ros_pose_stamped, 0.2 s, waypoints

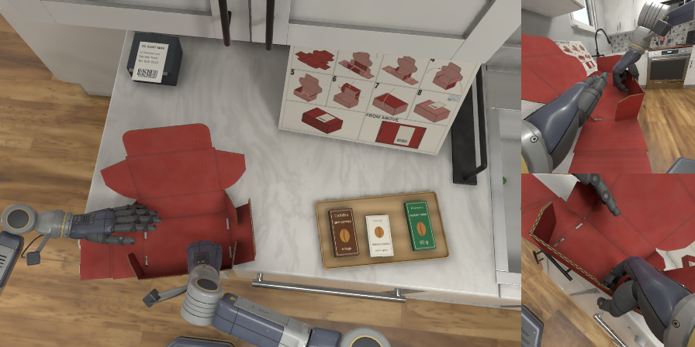R 467 -51 930, -12 -3 -99, 95 27 -12, 17, tips 16 21 124, 22 50 123, 6 56 123, -10 40 65, -22 40 58. L 488 124 955, -32 -58 -75, -48 78 -40, 29, tips 55 -104 74, 27 -144 97, 5 -153 102, -18 -145 97, -39 -124 84. Base. Camera 381 -195 1990, 30 3 -95, 11 -99 1
right_pose: {position: {x: 0.4671, y: -0.0509, z: 0.9298}, orientation: {x: -0.602, y: -0.797, z: 0.048, w: 0.036}}
right_gripper: {position: 0.0172}
right_thumb: {thumb_x: 0.0155, thumb_y: 0.0208, thumb_z: 0.1239}
right_index: {index_x: 0.0223, index_y: 0.0499, index_z: 0.1233}
right_middle: {middle_x: 0.0063, middle_y: 0.0561, middle_z: 0.1233}
right_ring: {ring_x: -0.0103, ring_y: 0.0403, ring_z: 0.0647}
right_little: {little_x: -0.0215, little_y: 0.0397, little_z: 0.0584}
left_pose: {position: {x: 0.4877, y: 0.1245, z: 0.9553}, orientation: {x: 0.194, y: -0.915, z: 0.267, w: 0.232}}
left_gripper: {position: 0.0294}
left_thumb: {thumb_x: 0.0552, thumb_y: -0.1039, thumb_z: 0.0740}
left_index: {index_x: 0.0269, index_y: -0.1436, index_z: 0.0967}
left_middle: {middle_x: 0.0045, middle_y: -0.1531, middle_z: 0.1023}
left_ring: {ring_x: -0.0178, ring_y: -0.1445, ring_z: 0.0970}
left_little: {little_x: -0.0393, little_y: -0.1236, little_z: 0.0838}
base: {forward: 0.0000, left: 0.0000, turn_left: 0.000}

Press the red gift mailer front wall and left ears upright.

right_pose: {position: {x: 0.4666, y: -0.0506, z: 0.9271}, orientation: {x: -0.601, y: -0.797, z: 0.050, w: 0.038}}
right_gripper: {position: 0.0209}
right_thumb: {thumb_x: 0.0157, thumb_y: 0.0216, thumb_z: 0.1239}
right_index: {index_x: 0.0232, index_y: 0.0539, index_z: 0.1249}
right_middle: {middle_x: 0.0066, middle_y: 0.0593, middle_z: 0.1250}
right_ring: {ring_x: -0.0105, ring_y: 0.0404, ring_z: 0.0649}
right_little: {little_x: -0.0212, little_y: 0.0396, little_z: 0.0583}
left_pose: {position: {x: 0.4817, y: 0.1257, z: 0.9428}, orientation: {x: 0.158, y: -0.937, z: 0.254, w: 0.181}}
left_gripper: {position: 0.0291}
left_thumb: {thumb_x: 0.0552, thumb_y: -0.1040, thumb_z: 0.0739}
left_index: {index_x: 0.0269, index_y: -0.1442, index_z: 0.0962}
left_middle: {middle_x: 0.0046, middle_y: -0.1532, middle_z: 0.1022}
left_ring: {ring_x: -0.0181, ring_y: -0.1448, ring_z: 0.0976}
left_little: {little_x: -0.0396, little_y: -0.1218, little_z: 0.0867}
